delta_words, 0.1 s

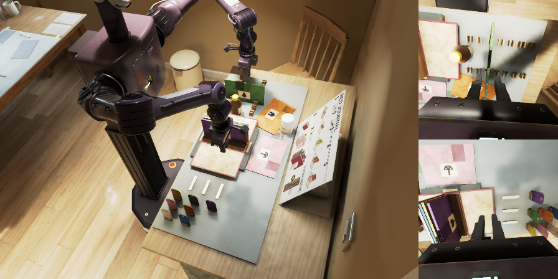R -47 987 724, 0 100 0, -37 0 -93, 14. L 68 1006 1132, -1 100 -3, 36 3 93, 26. Base. Camera 1185, -8 79 61, 99 10 0

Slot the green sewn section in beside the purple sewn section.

R right 0 L right 1 down 5 tipaway 0 B500500500
